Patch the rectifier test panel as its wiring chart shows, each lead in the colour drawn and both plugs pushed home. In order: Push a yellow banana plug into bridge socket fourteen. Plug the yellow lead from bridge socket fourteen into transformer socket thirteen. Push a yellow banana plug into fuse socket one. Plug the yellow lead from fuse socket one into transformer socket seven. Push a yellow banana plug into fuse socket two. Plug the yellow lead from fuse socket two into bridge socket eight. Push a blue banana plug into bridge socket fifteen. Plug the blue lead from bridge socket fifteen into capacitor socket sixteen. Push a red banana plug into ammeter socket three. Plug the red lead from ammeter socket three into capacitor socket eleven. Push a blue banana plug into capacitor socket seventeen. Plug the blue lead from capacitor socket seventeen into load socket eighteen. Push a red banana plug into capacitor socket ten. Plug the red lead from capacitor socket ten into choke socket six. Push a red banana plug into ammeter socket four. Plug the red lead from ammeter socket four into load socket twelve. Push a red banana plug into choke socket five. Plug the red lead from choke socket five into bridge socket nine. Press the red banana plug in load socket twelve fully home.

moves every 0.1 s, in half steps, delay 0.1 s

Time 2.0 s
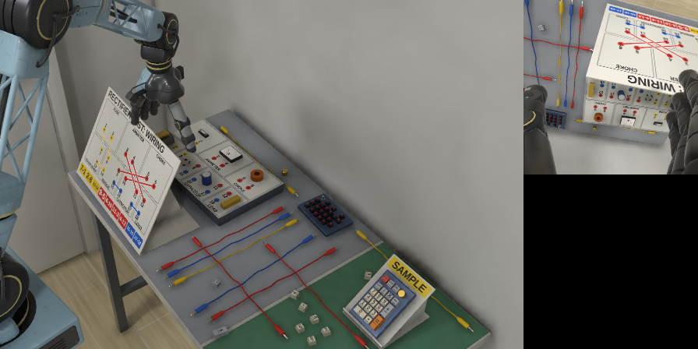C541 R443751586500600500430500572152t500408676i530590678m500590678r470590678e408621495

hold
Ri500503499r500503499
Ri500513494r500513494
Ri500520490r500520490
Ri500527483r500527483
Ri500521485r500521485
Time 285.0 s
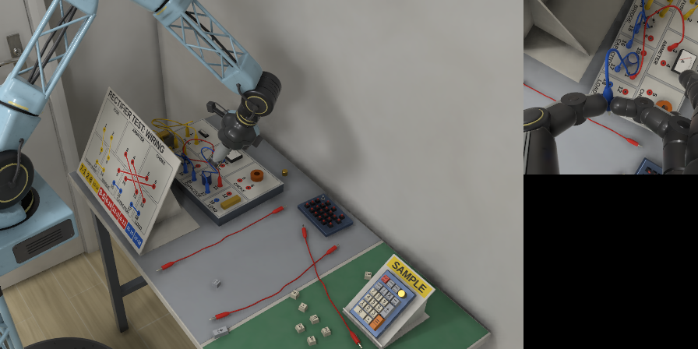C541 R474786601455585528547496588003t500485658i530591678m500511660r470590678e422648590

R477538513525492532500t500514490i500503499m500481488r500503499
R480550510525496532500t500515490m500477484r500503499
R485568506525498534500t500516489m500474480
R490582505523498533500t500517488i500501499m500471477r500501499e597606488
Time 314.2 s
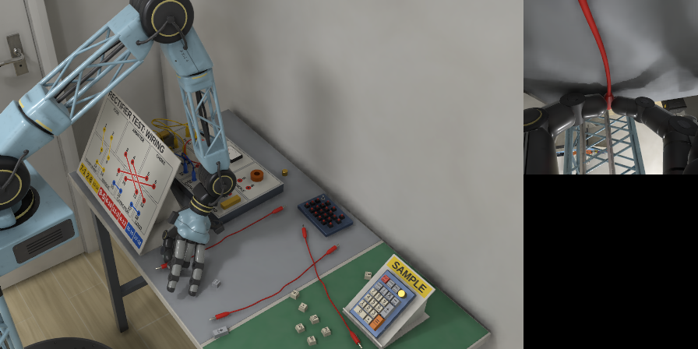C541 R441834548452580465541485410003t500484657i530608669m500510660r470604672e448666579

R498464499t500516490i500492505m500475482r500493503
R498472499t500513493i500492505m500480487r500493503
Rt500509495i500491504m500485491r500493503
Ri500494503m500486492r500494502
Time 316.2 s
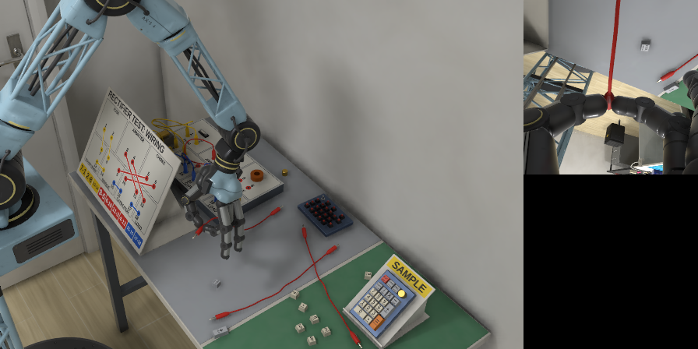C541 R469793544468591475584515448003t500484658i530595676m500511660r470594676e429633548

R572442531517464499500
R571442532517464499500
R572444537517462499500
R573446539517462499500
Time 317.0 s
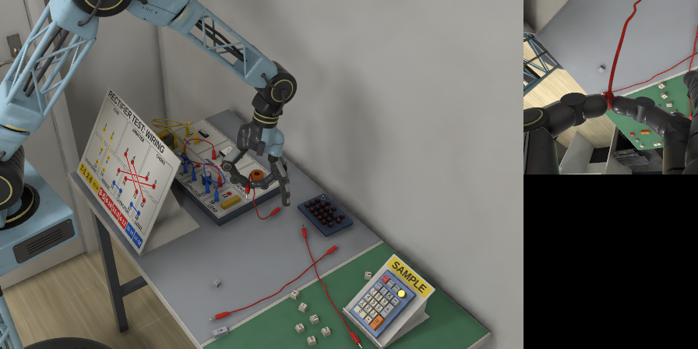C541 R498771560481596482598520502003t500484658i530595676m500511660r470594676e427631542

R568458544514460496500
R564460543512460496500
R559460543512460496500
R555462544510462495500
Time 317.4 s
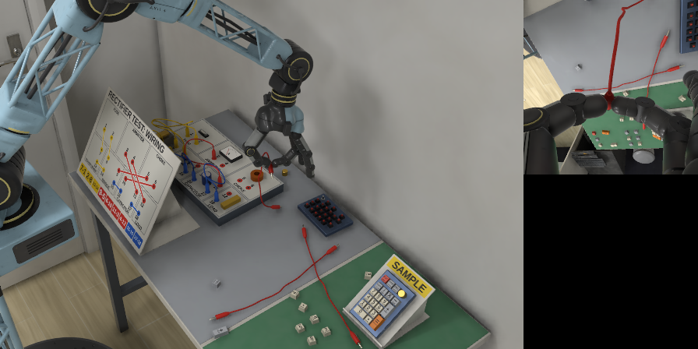C541 R511763569487598486594516530003t500484658i530595676m500511660r470594676e430632540

R550464540510462495500
R544468538510460495500
R537470535509460492500
R531472534509460492500
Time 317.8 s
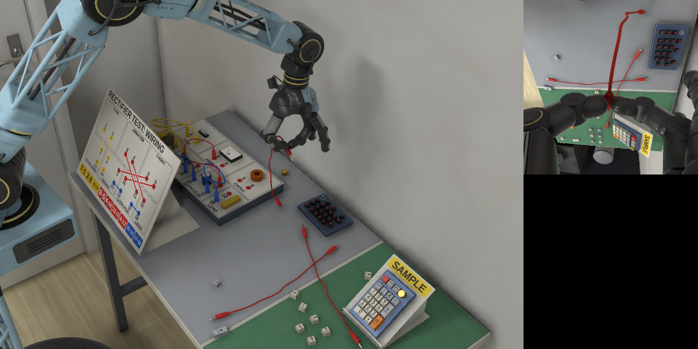C541 R521756577494599490582510556003t500484658i530595676m500511660r470594676e432634539

R523474533507460492500
R514474526506460494500
R508466520503460497500
R503456509500460500500
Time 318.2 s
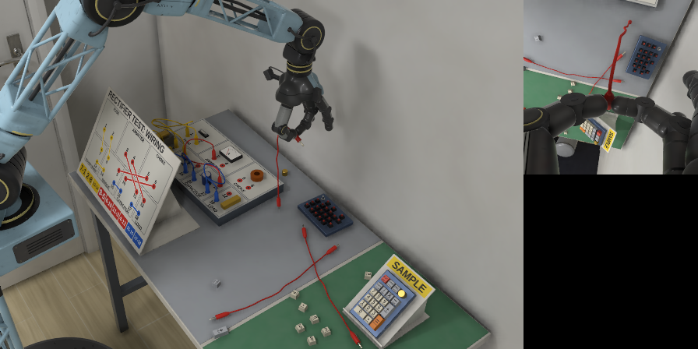C541 R524751582500600493564505577003t500484658i530595676m500511660r470594676e431633538

R496448505499460502500
R492448497499460504500
R491454489499460504500
R491464482499460504500
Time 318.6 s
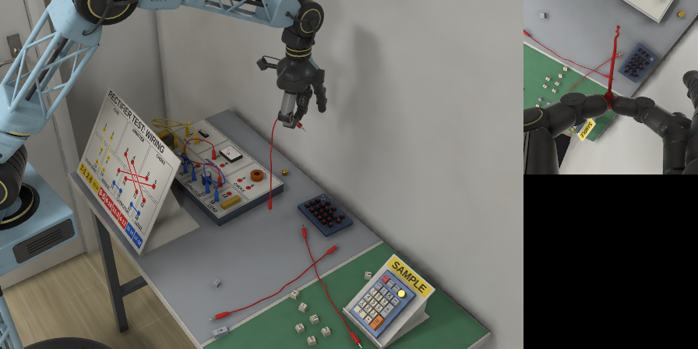C541 R523741582500600493539506592003t500484658i530595676m500511660r470594676e428630535

R487474475499460504500
R486482468499462504500e487488470
R482492465497462503500
R484502467499462504500
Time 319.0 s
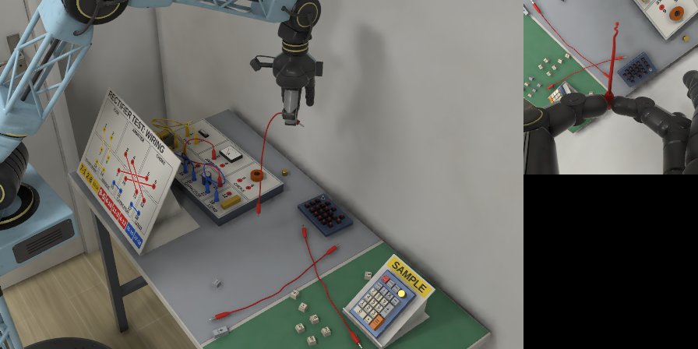C541 R520737576500600492512508599003t500484658i530595676m500511660r470594676e425628530

R484514473499464504500
R485524476499468504500
R488528479497474503500
R489528484499480502500
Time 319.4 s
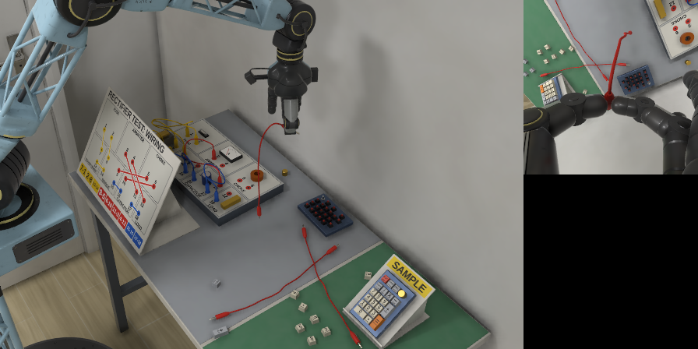C541 R518741571500600491489509599003t500484658i530595676m500511660r470594676e424627526

R491528490499486502500
R494524492499490502500m500473481
R497514495t500515489i500497501m500477485r500497501
Rt500512491i500494502m500482489r500494502
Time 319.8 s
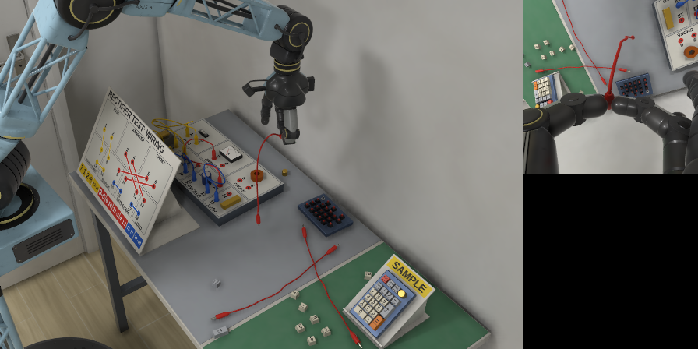C541 R516745569500600491481509598003t500484658i530594677m500511661r470594677e424627525

R498498499t500509494i500495502m500487493r500495502
Ri500499500r500499500
Ri500503499r500503499
hold
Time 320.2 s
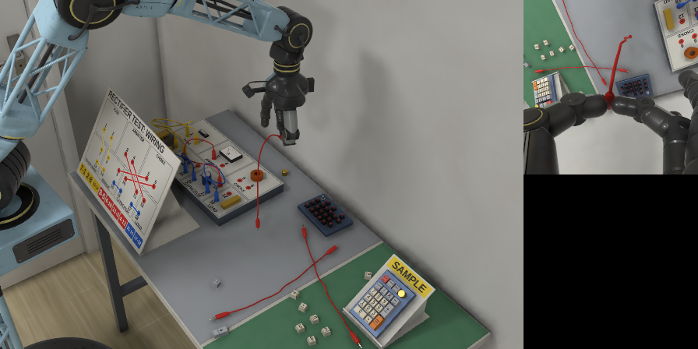C541 R516745569500600491481509598003t500484658i530591678m500511661r470590678e424627525

hold
Ri500502499r500502499
hold
hold
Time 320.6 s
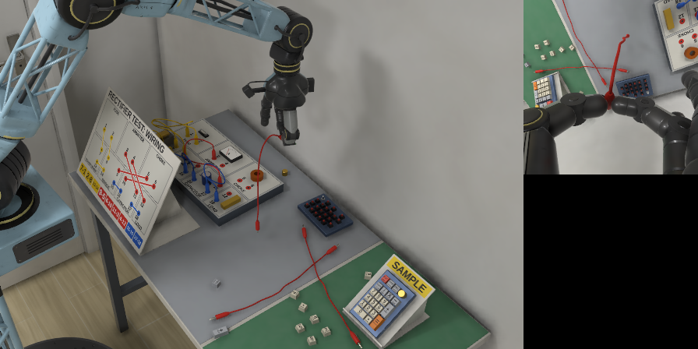C541 R516745569500600491481509598003t500484658i530594677m500511661r470593677e424627525

hold
hold
hold
hold
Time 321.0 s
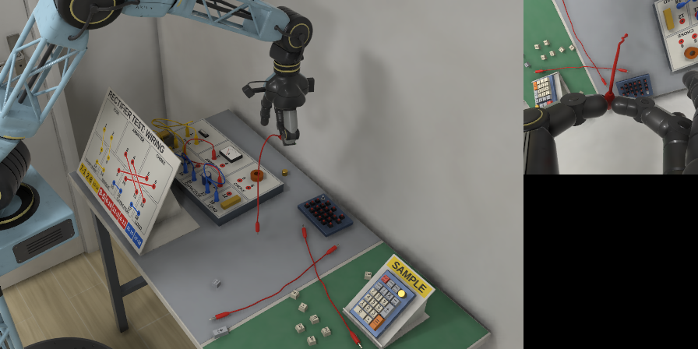C541 R516745569500600491481509598003t500484658i530594676m500511661r470594676e424627525

hold
hold
hold
hold
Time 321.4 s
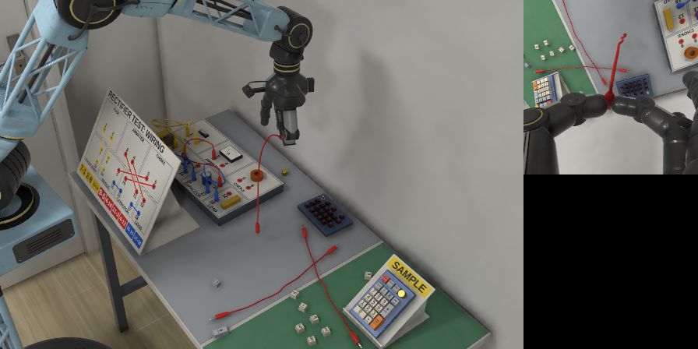C541 R516745569500600491481509598003t500484658i530594676m500511661r470594676e424627525

hold
hold
hold
hold
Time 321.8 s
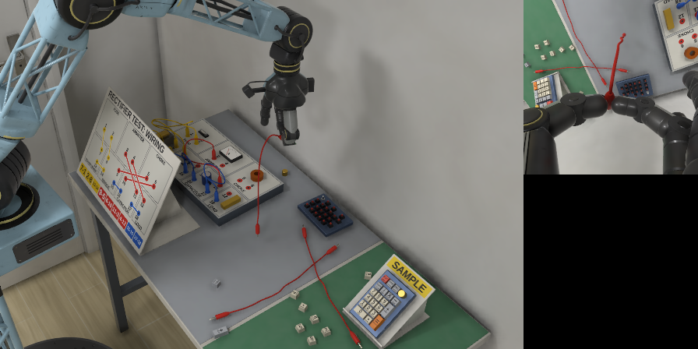C541 R516745569500600491481509598003t500484658i530594676m500511661r470594676e424627525

hold
hold
hold
hold
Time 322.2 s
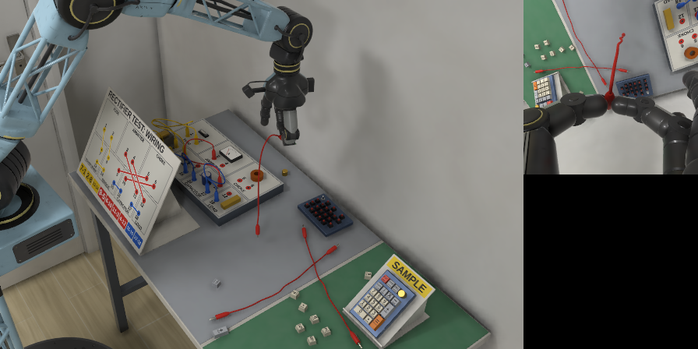C541 R516745569500600491481509598003t500484658i530594676m500511661r470594676e424627525

hold
hold
hold
hold
R506504500494488500500
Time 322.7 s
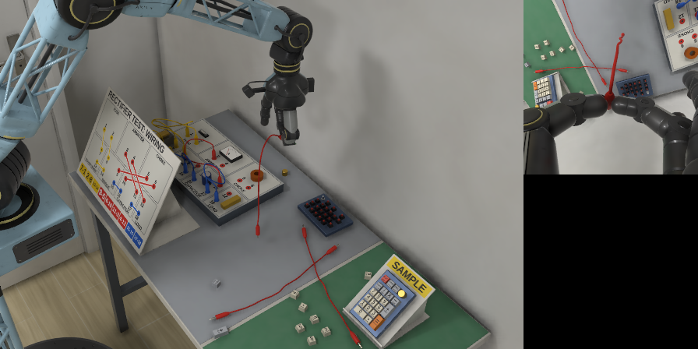C541 R516745569500600491481509598003t500484658i530594676m500511661r470594676e424627525

R513510500489476503500
R516514501486470504500t500510493m500486492r500501500
R518514502484470505500t500512491m500483489
R517512499484470505500t500514490m500480487
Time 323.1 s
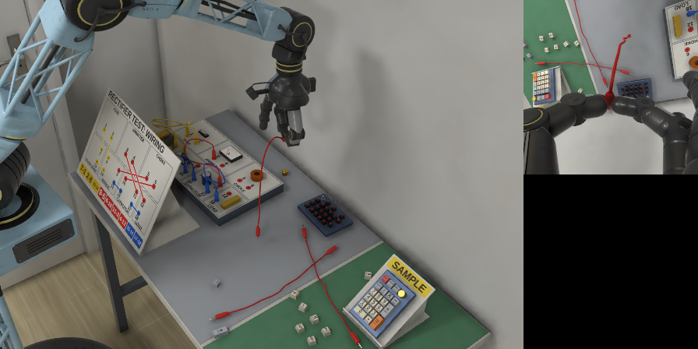C541 R519747569500599484466515593003t500484658i530594676m500511661r470595676e429630528

R516514501483470507500t500515489m500477485
R512516502485470508500t500517488m500474482
R508516503485470508500t500519486m500472479
R501518509485472508500
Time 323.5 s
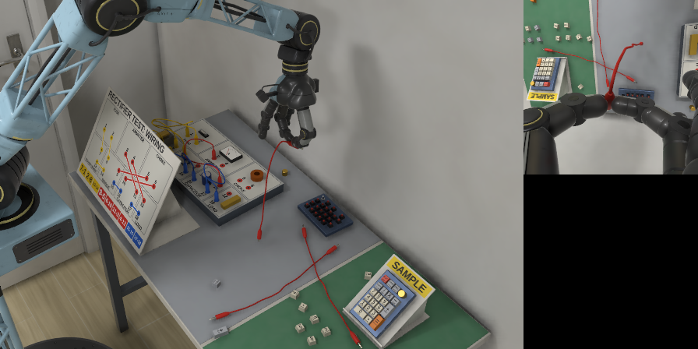C541 R521750569499596473447523581003t500484657i530594676m500511661r470595676e434635531

R497522516484472509500t500520486m500470479
R490526522484472509500e524524523
R484528528484472511500
R475532536484472511500
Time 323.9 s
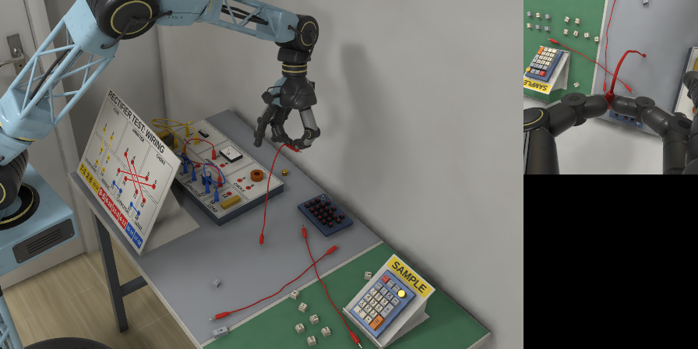C541 R521754572500593463430526566003t500485658i530594676m500511662r470595676e439639536

R469536549485472512500m500469477
R461542559485472514500
R456548568485474514500m500468475
R449554576484474516500
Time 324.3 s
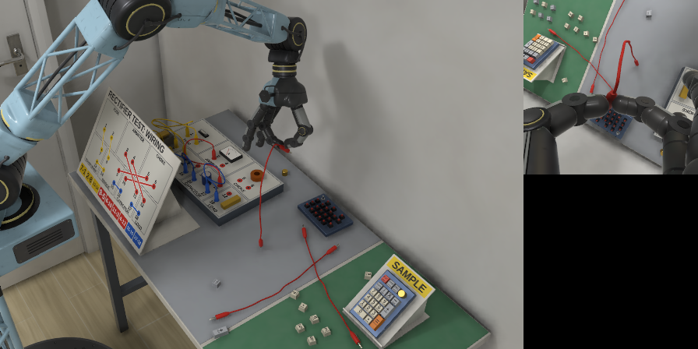C541 R514762581499588453416525548002t500486657i530594676m500512663r470595676e443644546

R442556580484474516500t500518487m500470477r500499500
R434554577484474516500t500514490i500497501m500474482r500496501e521542564
R427552573484474516500t500511492i500494503m500479486r500494502
R422550569485476518500t500509494i500496502m500483489r500497501
